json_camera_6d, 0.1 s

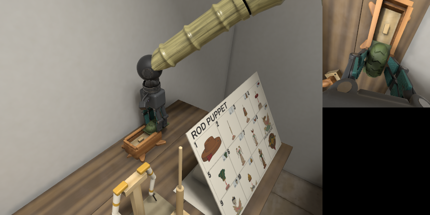R -23 54 821, 7 81 59, -74 -35 57, 58. Camera 587, -4 -82 -57
{"arm": {"position": [-0.023, 0.054, 0.821], "rotation": [-0.666, 0.475, -0.575, -0.743, -0.355, 0.568], "gripper": 0.058}}

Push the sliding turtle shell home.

{"arm": {"position": [-0.021, 0.053, 0.823], "rotation": [-0.666, 0.476, -0.574, -0.743, -0.355, 0.567], "gripper": 0.058}}
